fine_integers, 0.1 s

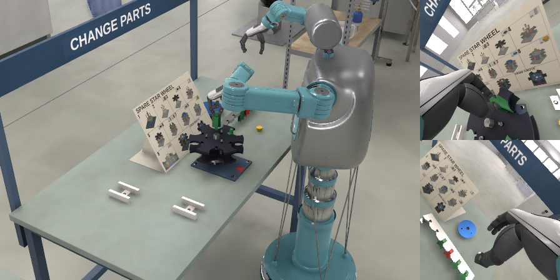R 399 -299 347, 0 0 -100, 100 0 0, 60, tips 15 9 125, 21 85 125, 4 84 125. L 472 67 207, 0 0 -100, -96 -29 0, 1, tips 15 -34 124, 16 -57 125, 7 -44 63. Base. Camera -26 2002 1348, 22 -81 -54, -96 -27 1
39879,-29895,34744,22261,22163,-4,6043,1490,911,12459,2071,8472,12531,416,8435,12539,47238,6740,20680,-25183,18708,9,122,1514,-3424,12389,1597,-5659,12533,682,-4432,6340,0,0,0

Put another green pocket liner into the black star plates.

39879,-29888,34747,22261,22164,-3,6064,1475,936,12459,2064,8568,12530,421,8419,12539,47237,6740,20080,-25181,18723,17,0,1905,-6116,11217,2188,-2897,11152,674,-4428,6321,2,17,0
